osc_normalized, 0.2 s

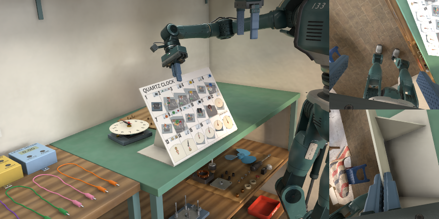R 573 -134 256, -5 58 -81, 56 -66 -50, 3. L 392 140 450, 0 0 -100, 0 -100 0, 110. Base. Camera 752 1162 571, -9 -94 -32, -99 11 -5

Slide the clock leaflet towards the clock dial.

[0.000, 0.000, -0.006, -0.003, -0.006, 0.000, 0.39, 0.000, 0.000, 0.000, 0.000, 0.000, 0.000, -1.00, 0.000, 0.000, 0.000]
